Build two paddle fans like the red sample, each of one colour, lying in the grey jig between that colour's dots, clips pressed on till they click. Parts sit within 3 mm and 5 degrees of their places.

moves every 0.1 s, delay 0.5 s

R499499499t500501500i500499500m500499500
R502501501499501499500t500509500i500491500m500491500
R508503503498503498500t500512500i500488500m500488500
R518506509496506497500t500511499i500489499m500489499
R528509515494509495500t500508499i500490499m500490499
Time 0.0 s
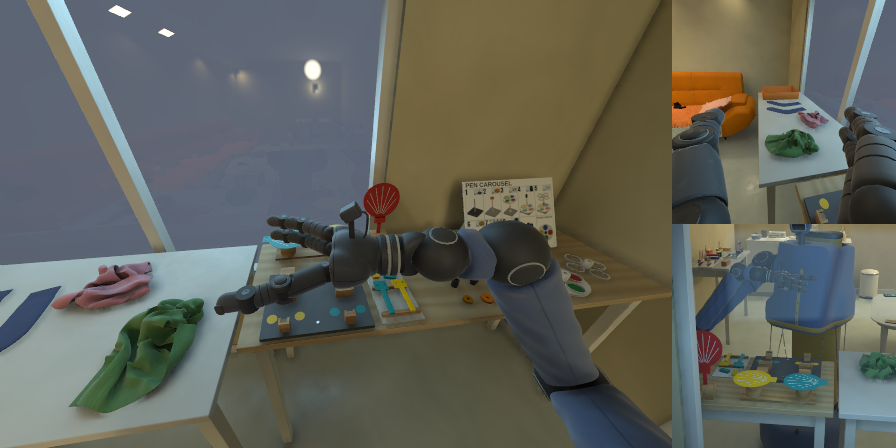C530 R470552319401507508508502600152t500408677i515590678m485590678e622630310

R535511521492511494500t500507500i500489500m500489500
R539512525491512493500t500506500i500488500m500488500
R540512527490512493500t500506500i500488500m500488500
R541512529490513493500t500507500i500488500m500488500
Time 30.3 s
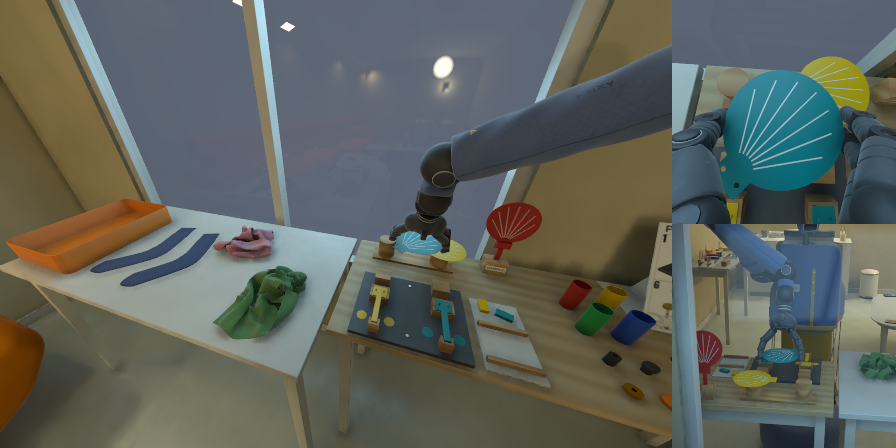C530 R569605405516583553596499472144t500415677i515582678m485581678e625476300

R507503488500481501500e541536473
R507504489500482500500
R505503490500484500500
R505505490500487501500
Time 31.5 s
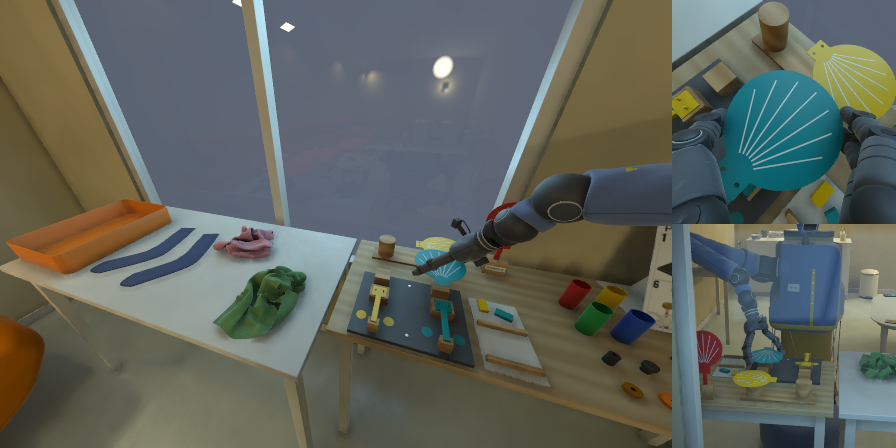C530 R581615385477583551592500540144t500415677i515582678m485581678e670504268

hold
hold
hold
R499501499
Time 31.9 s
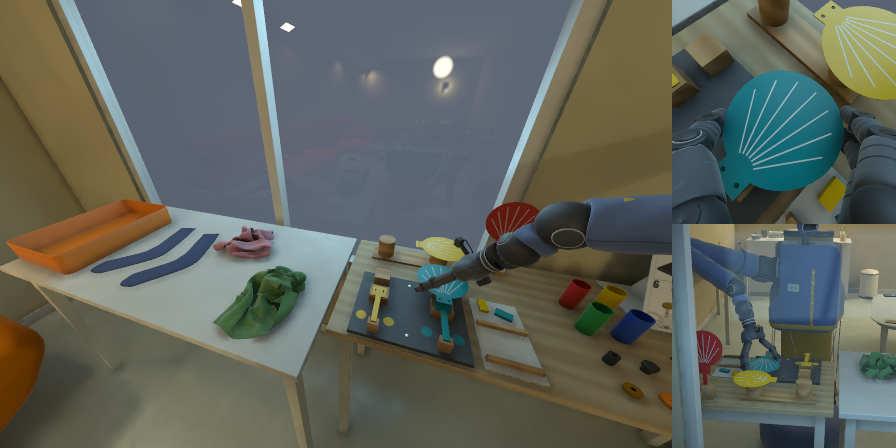C530 R582626382477583551591500540144t500415677i515582678m485581678e672510268

R499503498
R499504498
R499505499
R499505499
R499504500
R499503500
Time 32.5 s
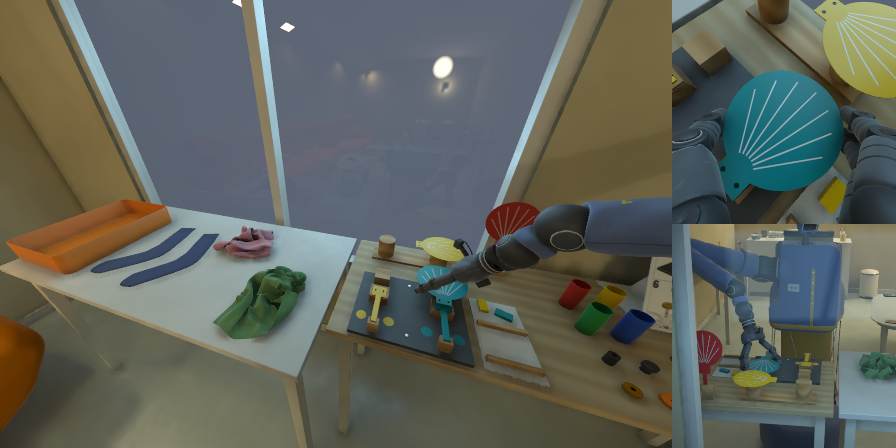C530 R583627382477583551592500540144t500415677i515582678m485581678e672510268

hold
R498499499
hold
hold
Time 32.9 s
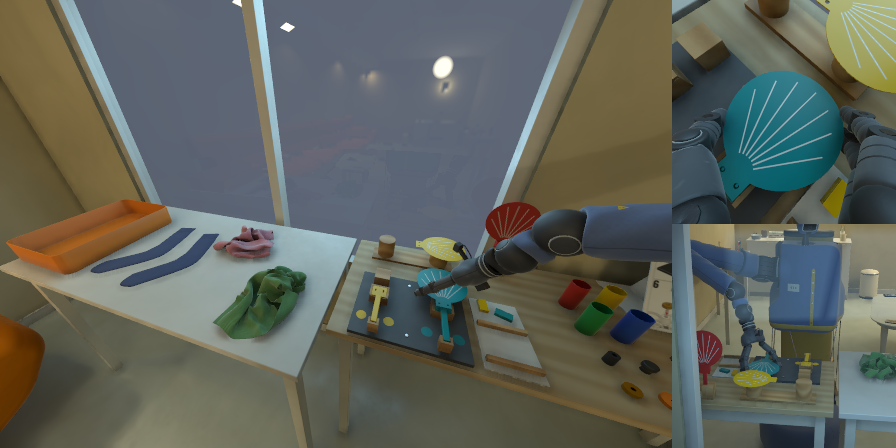C530 R583630381477583551592500540144t500415677i515582678m485581678e673512269

hold
Rt500503501i500497501m500498501
R499498500t500501500i500500501m500500501
Rt500498500i500502500m500501500
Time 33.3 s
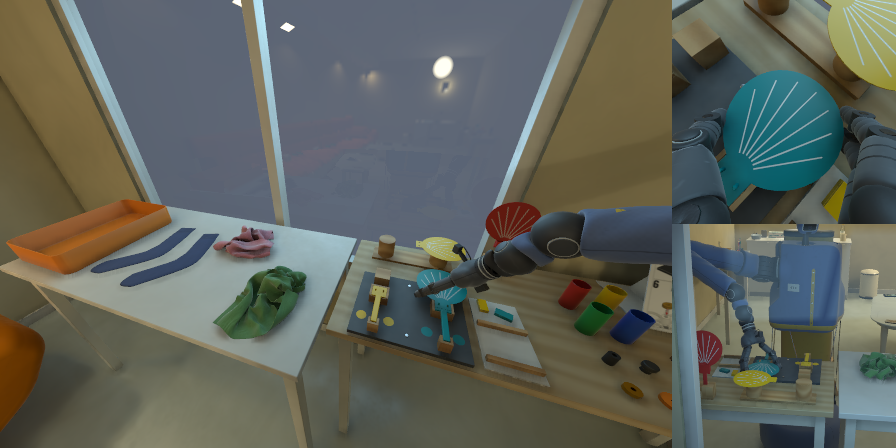C530 R583631381477583551592500540144t500415677i515582678m485581678e673513269

Rt500497500i500503500m500502500
Rt500496500i500504500m500503500
R499497499t500495500i500506500m500508500
R499490499
R499481500
R501470504e498485492
R502466507e496482493
R502473510500502499500
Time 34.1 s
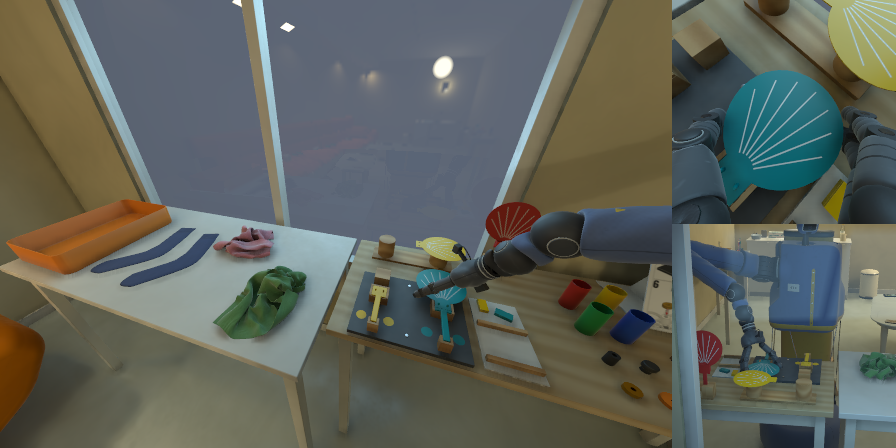C530 R583631382477583551592500540152t500411677i515587678m485585678e673513269

R503485510500505499500
R503491509500511500500
R501493508500516500500
R501494507500518500500
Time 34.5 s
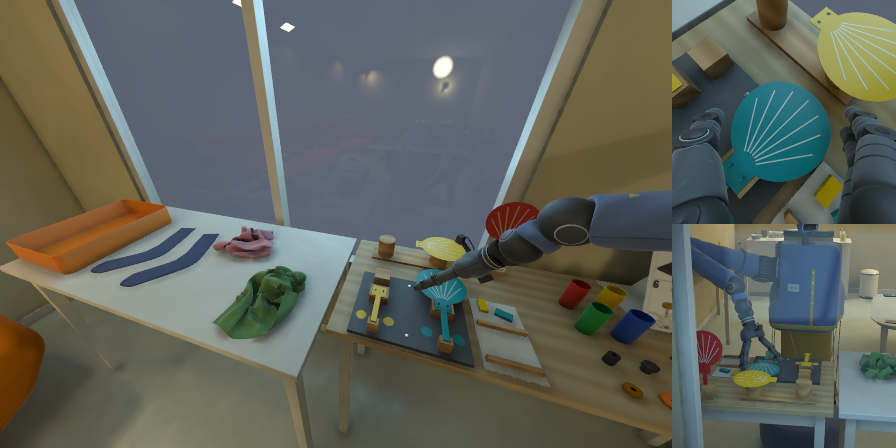C530 R583621383477583551592500540152t500408677i515590678m485591678e672509267

R501494508500518499500
R502494510500518499500e479485522
R503494512500519499500
R503494513500519499500
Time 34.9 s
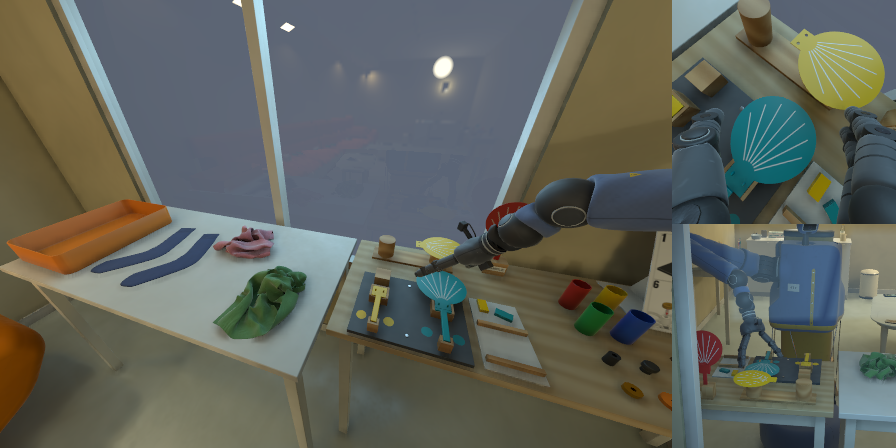C530 R585615387484583554596500529152t500408677i515590678m485591678e670503268

R503495513500518500500
R504495514500518500500
R504494515499518499500
R503494515499518499500e470490528
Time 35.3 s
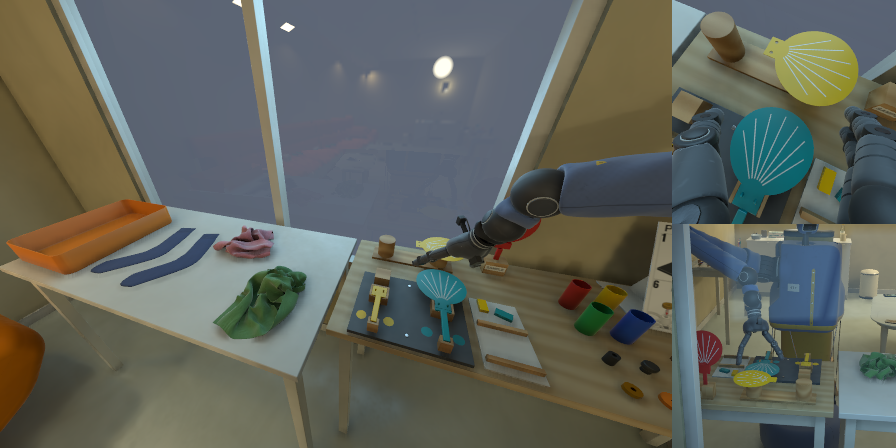C530 R587613391499583556600501502152t500408677i515590678m485591678e662498276

R503494515500519499500e470491527
R504494515500519499500
R505495515500518499500
R505495515500518499500
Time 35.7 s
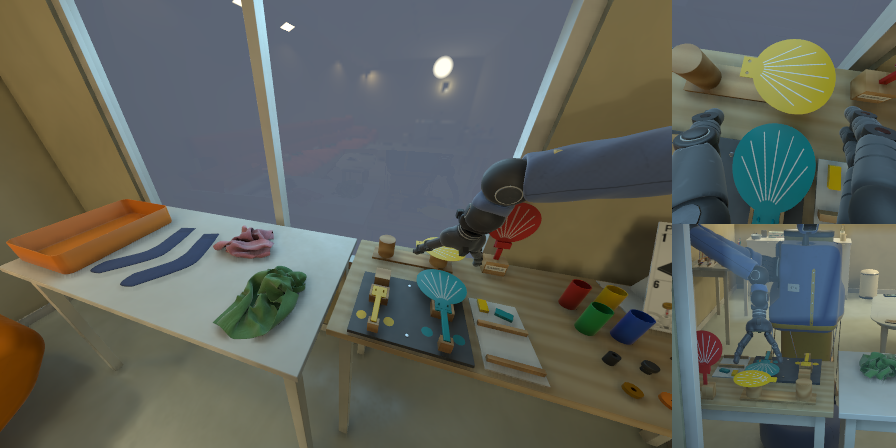C530 R590611397513583554597501474152t500408677i515590678m485591678e653493286

R504494515500519499500
R503494515500518499500
R503494515500518499500
R504495514500518499500e470503523
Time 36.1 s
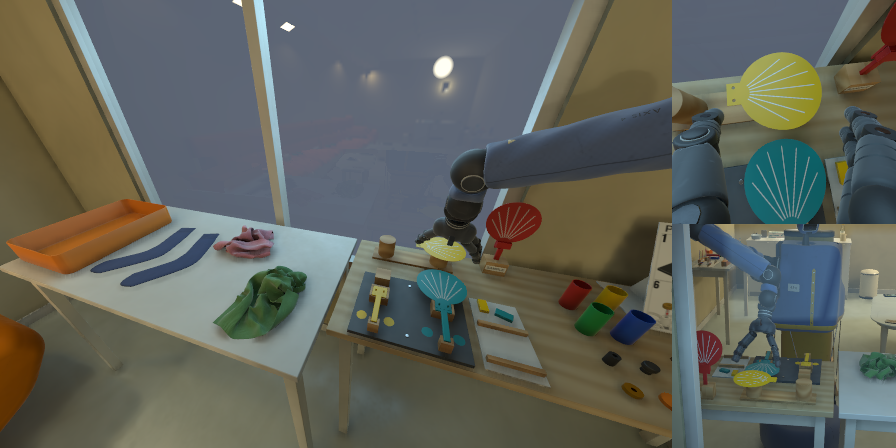C530 R593610404528584547585501448152t500408677i515590678m485591678e640489297

R503496512500518499500e465497521
R501496509500517499500e464493518
R500497507500514499500e472499516
R502502508500509500500e484507514
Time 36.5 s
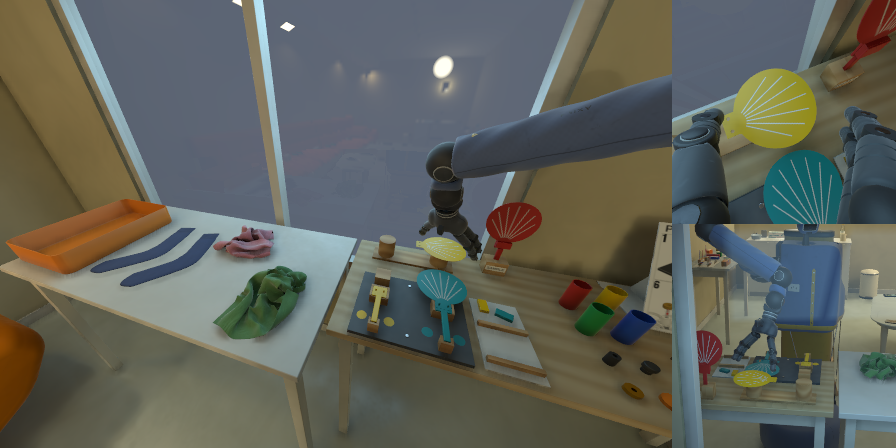C530 R595608410540584537568500427152t500408677i515590678m485591678e629488307

R504506509500505500500
R503508507
R500508502
R499505500
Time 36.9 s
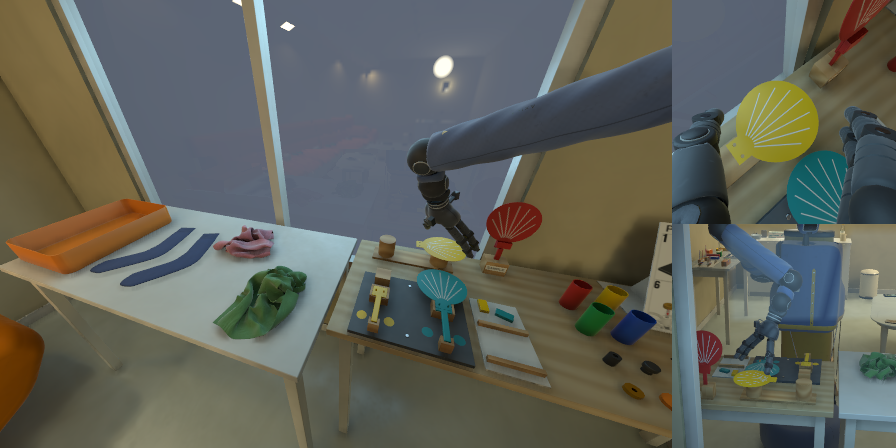C530 R597607415548584525546500411152t500408677i515590678m485591678e615487315

hold
hold
hold
hold
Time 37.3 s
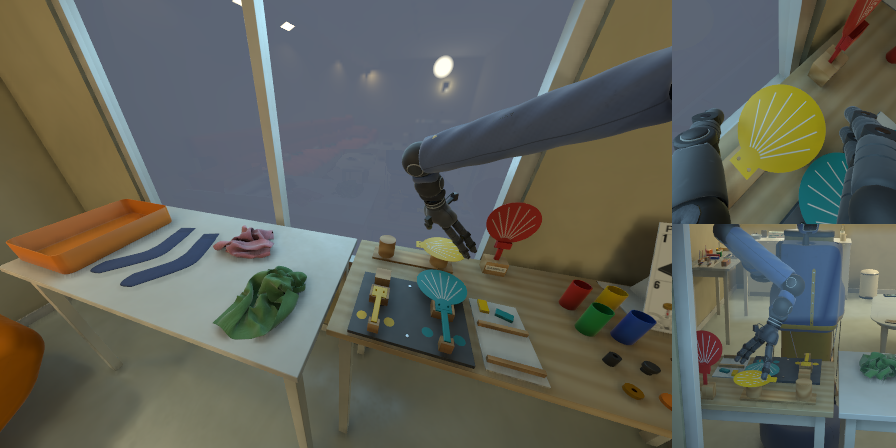C530 R599610418550584521540500408152t500408677i515590678m485591678e610489320

R499507500
R499515501
R499521501
R499520500
R499514499
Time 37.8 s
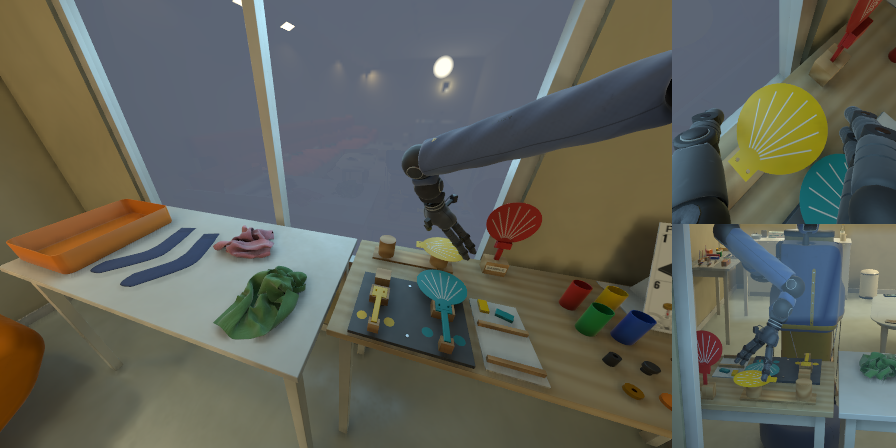C530 R599611418550584522540500408152t500408677i515590678m485591678e610490320

R498507499t500504500i500496500m500495500
R498502499t500512500i500488500m500488500
Rm500489500
R499499500t500510499i500489499m500490499
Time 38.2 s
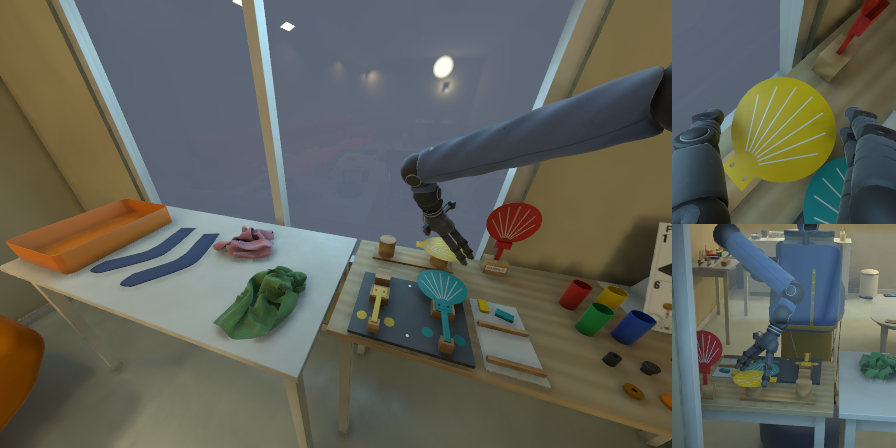C530 R599619419550584521540500408152t500408677i515590678m485591678e610494322

Rt500499501i500500501m500502500
R499499499t500502503i500498502m500501501
Rt500504504i500497503m500500502
Rt500507502i500494502m500494502
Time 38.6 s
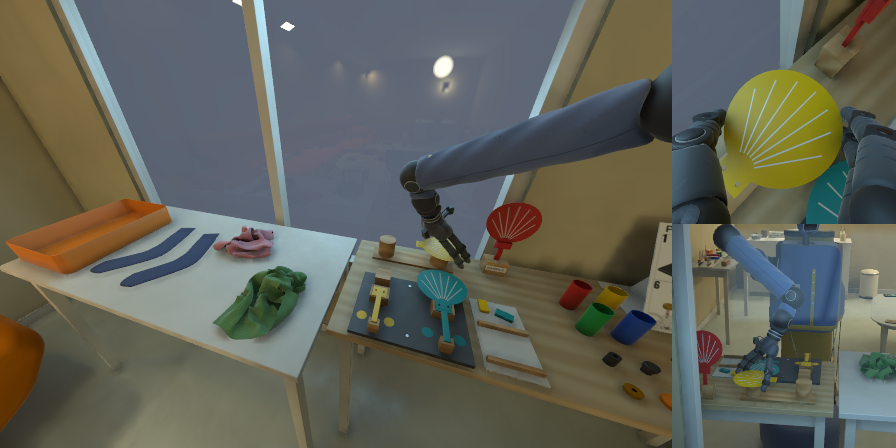C530 R599622419550584522540500408145t500415677i515582679m485582679e611497324

Rt500507501
R499497500
R498490499i500494501
R496482498m500496501
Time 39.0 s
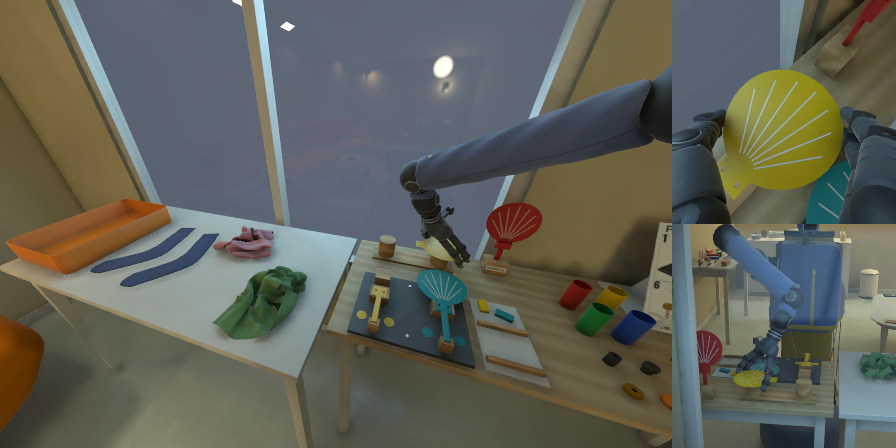C530 R599622419550584522540500408146t500415677i515583678m485583678e611497324

R489479495
R482481493500499500500
R484489494500494500500e497491496
R489495495500488500500
R490497494500485500500
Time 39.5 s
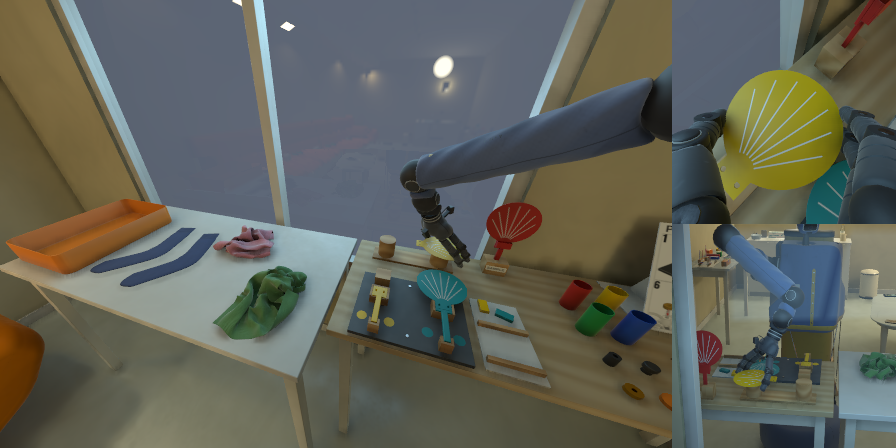C530 R599621419550584522540500408143t500416677i515582679m485581679e611496323

R487498493500483500500
R482499491500482500500
R478500490500482500500
R476501489500482500500
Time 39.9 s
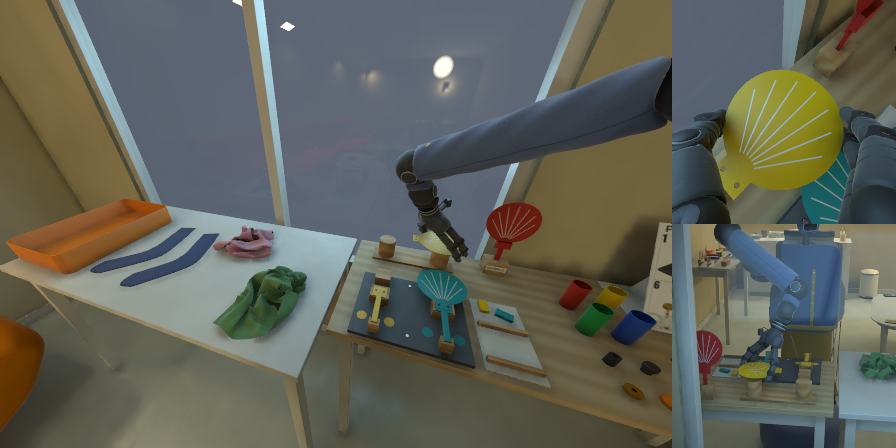C530 R593614417549584524544500410144t500416677i515582678m485581679e609491321

R475501489500482501500
R476501489500482501500e514498490
R477501489500481500500
R476501490500481500500
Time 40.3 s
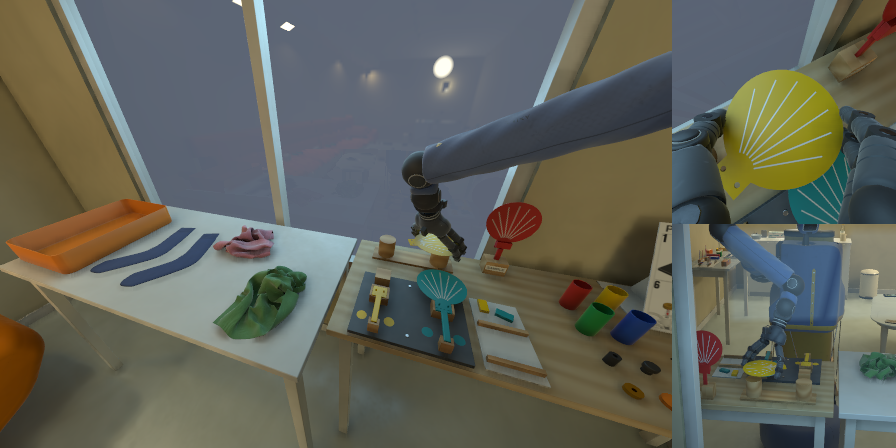C530 R588614414542584535565500424144t500416677i515582678m485581679e615487316

R475501490500482501500
R476501490500482501500
R476502489500481501500
R476501489500482501500e516505491
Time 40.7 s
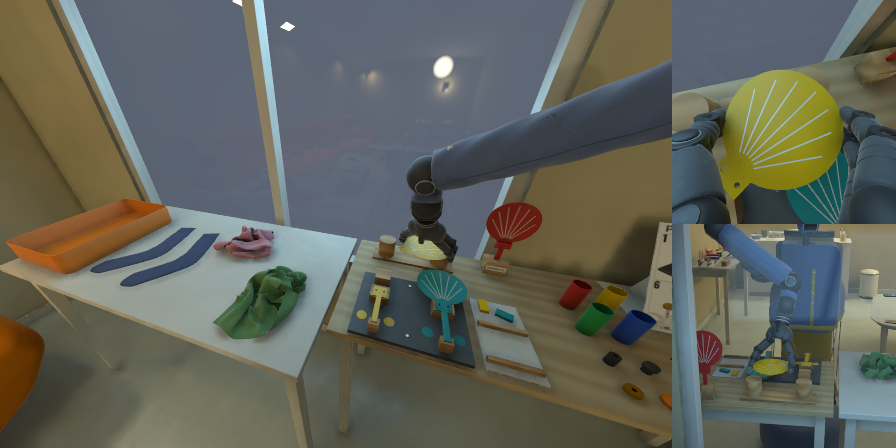C530 R577615410531583546583500444144t500416677i515582678m485581679e620485312

R476501490501482500500
R476501490500482500500
R476501490500481501500
R477501490500481501500
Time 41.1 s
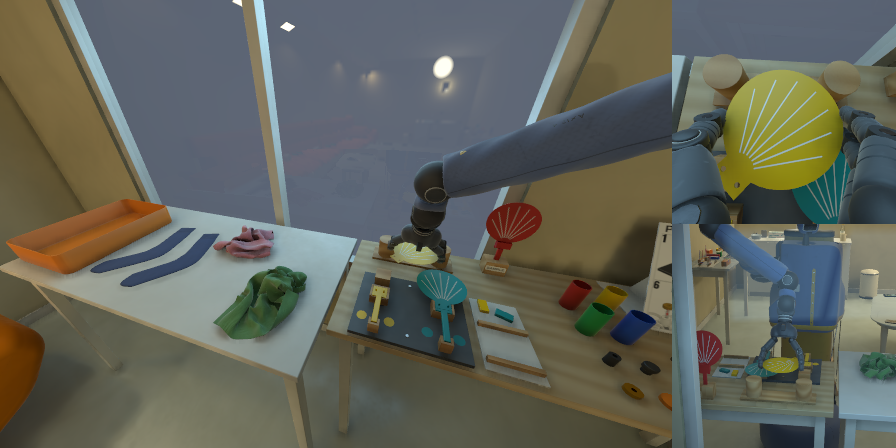C530 R566616406517583553595499470144t500416677i515582678m485581679e625485308

R479501491500482501500
R483502493500482501500e516510493
R487502495500483501500e515510493
R491501496500486500500e515511494
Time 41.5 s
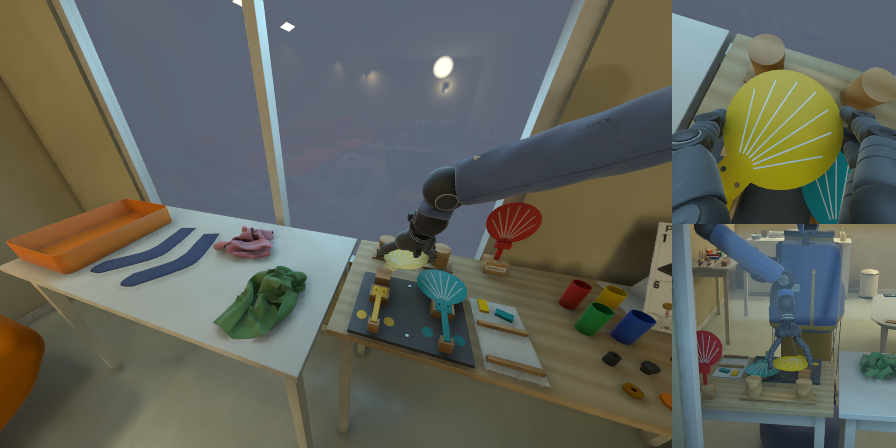C530 R556617402503583556600499497144t500416677i515582678m485581679e630487305

R492503496500490500500e511512498
R487510495500495501500e503512506
R483517494e496512512
R487516495
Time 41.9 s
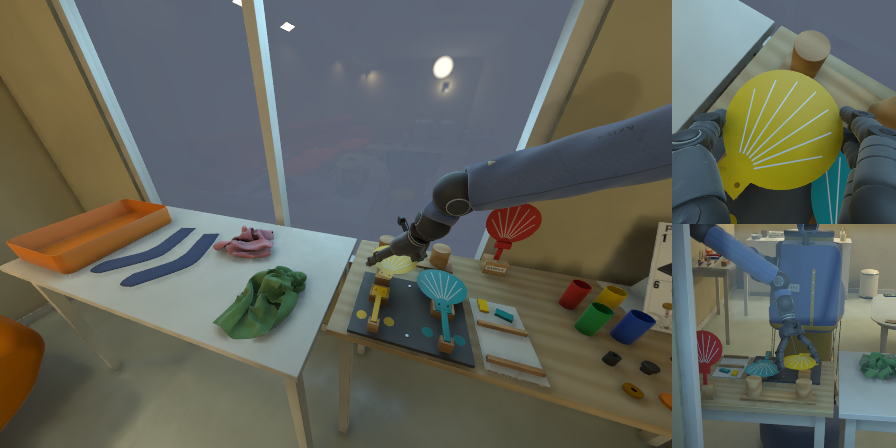C530 R547618399487583554597499525144t500416677i515582678m485581679e636490302

R494512497
R499505499
R500501499500499500500
hold
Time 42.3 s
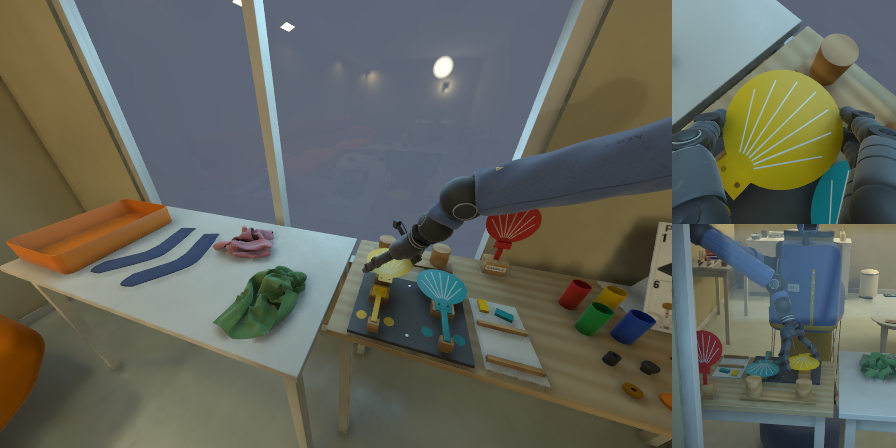C530 R542620397478583552592500540144t500416677i515582678m485581679e639493302

R499499500
hold
hold
hold
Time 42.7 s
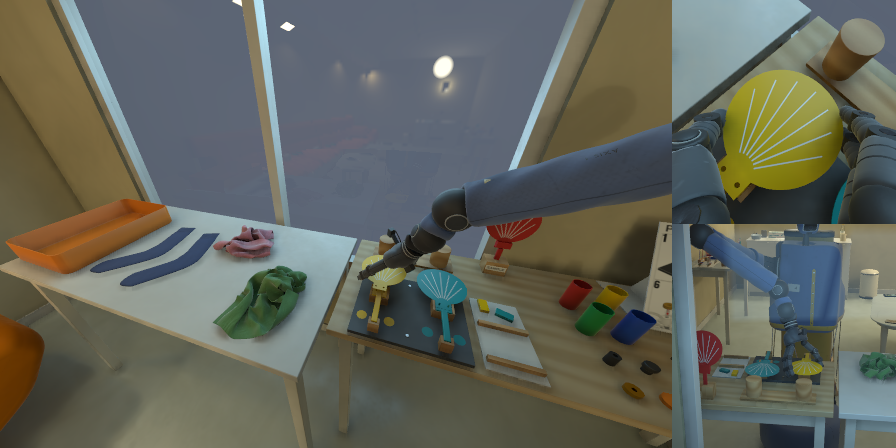C530 R539626395478583552592500539144t500416677i515582678m485581679e638496305

R499501499
R499504499
R499506500
R499505500
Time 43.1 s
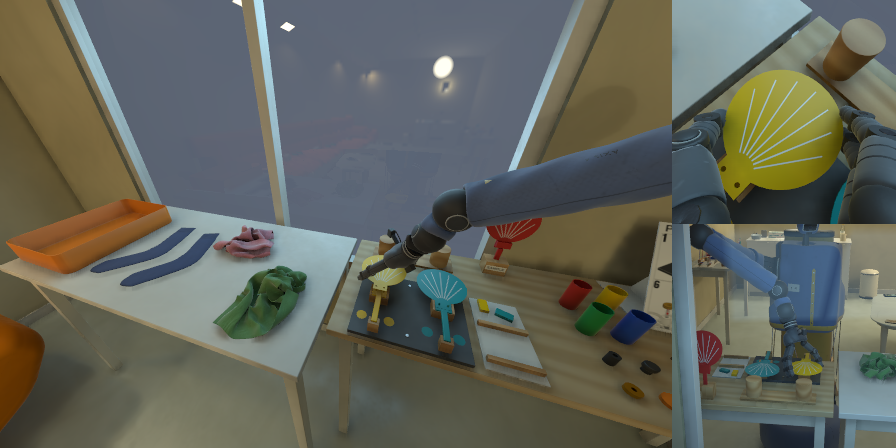C530 R539626396478583551592500540144t500416677i515582678m485581679e638497305

R499505499
R499505499
R499503500
R499501500
hold
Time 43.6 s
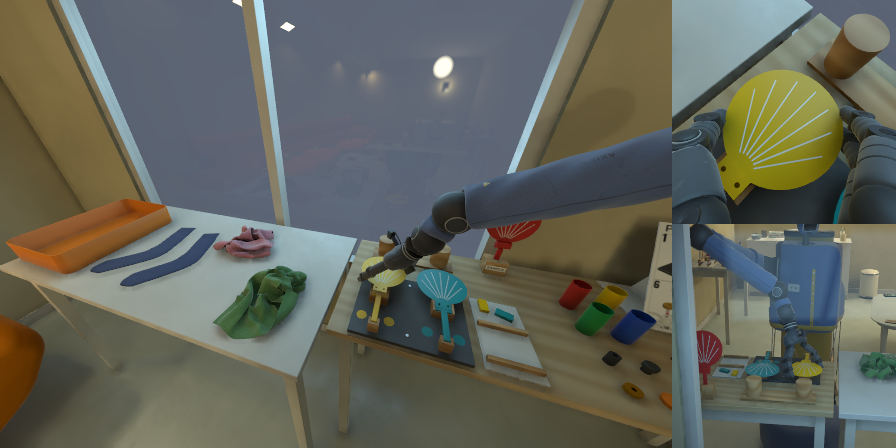C530 R539628396478583551592500540144t500416677i515582678m485581679e638498306

hold
Rm500497501
Rt500504502i500496502m500499501
Rt500501501i500501501m500503500
